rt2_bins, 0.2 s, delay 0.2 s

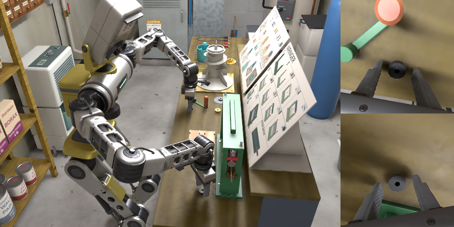R 462 -207 26, 1 2 -100, -57 82 1, 50. L 327 340 25, 0 0 -100, 8 -100 0, 50. Base. Camera 551 -1046 949, -19 80 -57, 98 21 -3

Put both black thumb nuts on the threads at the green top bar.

0 128 128 128 128 128 128 140 128 128 128 128 127 128 140 128 128 128
